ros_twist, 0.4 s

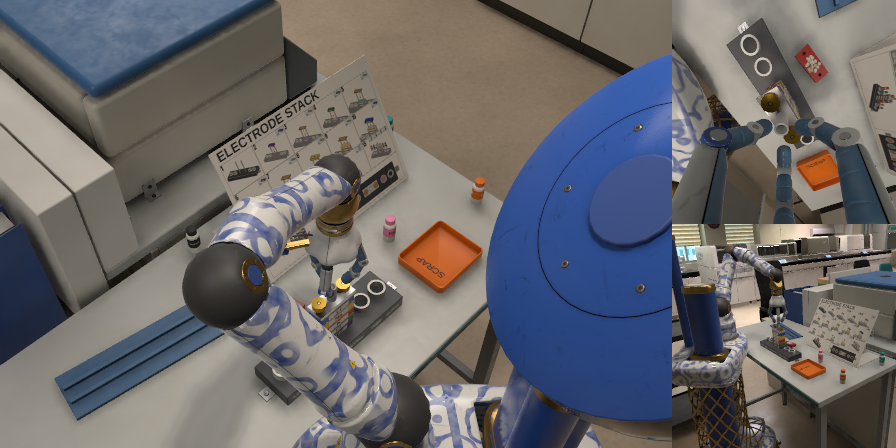R 117 -303 1039, 2 1 -100, -34 -94 -2, 30, tips 0 -24 146, 20 11 146, -20 12 146. Base. Camera 173 466 2111, -5 -64 -77, -100 8 0

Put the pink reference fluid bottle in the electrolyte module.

twist: {linear: {x: -0.111, y: -0.183, z: 0.050}, angular: {x: -0.03, y: 0.00, z: 0.60}}
gripper: {position: 0.034}
thumb: {thumb_x: 0.000, thumb_y: 0.000, thumb_z: 0.000}
index: {index_x: 0.000, index_y: 0.000, index_z: 0.000}
middle: {middle_x: 0.000, middle_y: 0.000, middle_z: 0.000}
cmd_vel: {linear: {x: 0.000, y: 0.000}, angular: {z: 0.000}}
